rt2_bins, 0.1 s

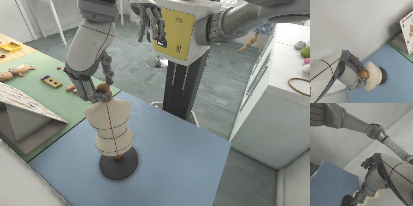R 368 71 382, 28 30 -91, 20 91 36, 101, tips 9 -7 134, 25 110 135, 7 110 135, -11 110 131. L 644 156 368, -34 -2 -94, -94 -8 34, 22, tips 16 -33 133, 25 -71 135, 6 -71 135, -11 -67 131. Base. Camera 811 430 602, -59 -43 -68, -62 78 5

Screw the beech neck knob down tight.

0 128 128 128 128 128 128 7 128 128 128 128 128 128 128 128 128 128 128 128 128 128 128 128 128 115 238 128 128 128 128 128 128 128 128 128 128 128 128 128 128 128
